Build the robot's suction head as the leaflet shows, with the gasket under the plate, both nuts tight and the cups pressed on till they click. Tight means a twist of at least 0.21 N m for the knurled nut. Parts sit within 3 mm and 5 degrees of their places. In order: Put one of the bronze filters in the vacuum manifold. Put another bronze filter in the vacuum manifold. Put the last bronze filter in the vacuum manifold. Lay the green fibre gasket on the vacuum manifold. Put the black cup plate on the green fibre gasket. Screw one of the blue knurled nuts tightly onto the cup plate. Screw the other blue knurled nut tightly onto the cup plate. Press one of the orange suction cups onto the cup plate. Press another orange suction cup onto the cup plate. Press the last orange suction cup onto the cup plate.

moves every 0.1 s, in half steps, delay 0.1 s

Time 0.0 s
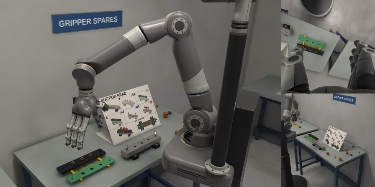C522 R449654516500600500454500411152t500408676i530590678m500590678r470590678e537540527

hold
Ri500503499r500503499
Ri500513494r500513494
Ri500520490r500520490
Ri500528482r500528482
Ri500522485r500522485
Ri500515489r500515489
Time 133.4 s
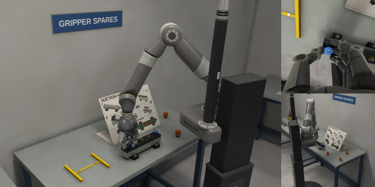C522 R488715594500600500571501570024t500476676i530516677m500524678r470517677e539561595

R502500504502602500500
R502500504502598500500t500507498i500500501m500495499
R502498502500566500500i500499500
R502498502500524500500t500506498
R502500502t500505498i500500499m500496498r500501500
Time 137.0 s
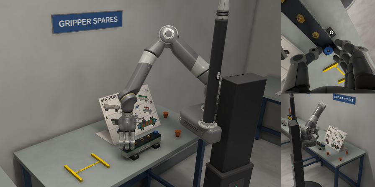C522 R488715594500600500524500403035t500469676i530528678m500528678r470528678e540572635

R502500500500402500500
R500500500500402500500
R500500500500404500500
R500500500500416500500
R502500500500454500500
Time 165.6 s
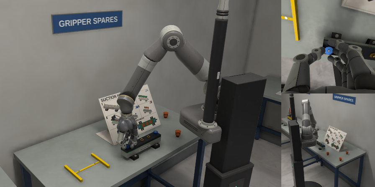C522 R488715593502600503562497578022t500479675i530508674m500524679r470509674e539563581

R505500509500504500500t500510497m500491497
Rt500501500m500499500
R503500506500506500500t500499500i500502500m500502500r500502500
R503500506t500498499i500503500m500503500r500504500
R501502506500504500500t500498499i500505500m500504500r500505500
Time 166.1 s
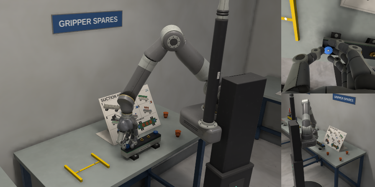C522 R488715594501600503564497577026t500476676i530508674m500525679r470510674e539562581

R502498504t500493500i500514502m500508500r500513502
R502480502t500490500i500518503m500506500r500516503
R502464500500498500500t500489500i500516503r500515503
R502458498500496500500t500495500i500511502m500501499r500510502
R500464498500496498500t500499500r500506501
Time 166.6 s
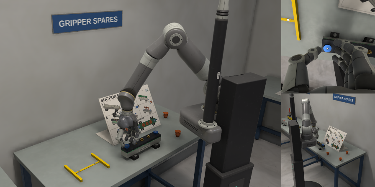C522 R488709594501600503564497577044t500464675i530528677m500532679r470528677e543559581

R498478500t500502500i500504501
Ri500502501
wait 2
Rt500498501i500505501m500503501r500506502
Rt500484505i500521503m500517504r500523504
Rt500462506i500553501m500536505r500557500
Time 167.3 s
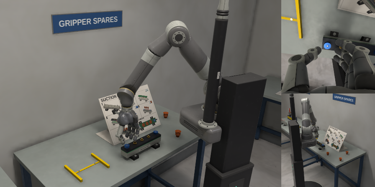C522 R488706594502600503563497577043t500466676i530532678m500532678r470532678e545557581

R502500500t500447500i500581483m500545501r500572489
Rt500458497i500563482m500543496r500564480
Ri500536483r500541478
Rt500486496i500516489
Rt500491497i500511492r500511491
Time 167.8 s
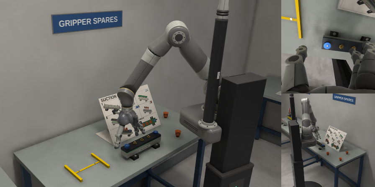C522 R488706594502600503563497577151t500414678i530614665m500588679r470617663e545557581

Rt500495498i500508493
R510492515500502500500t500507499m500492500
R526478541498504500500t500512500i500501499m500488500
R543476567498506498500t500511500
R555486585498508496500t500509499m500490499
